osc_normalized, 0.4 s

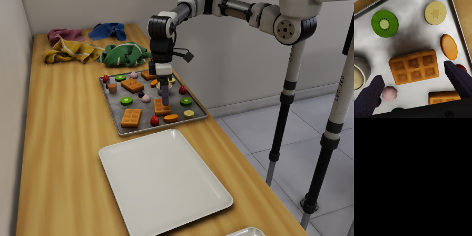R 674 -1 68, 0 0 -100, 7 100 0, 94. Base. Camera 799 929 583, -15 -82 -55, -98 19 -2

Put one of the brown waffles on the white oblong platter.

[0.036, -0.024, -0.091, 0.000, 0.000, 0.000, -0.71, 0.000, 0.000, 0.000]
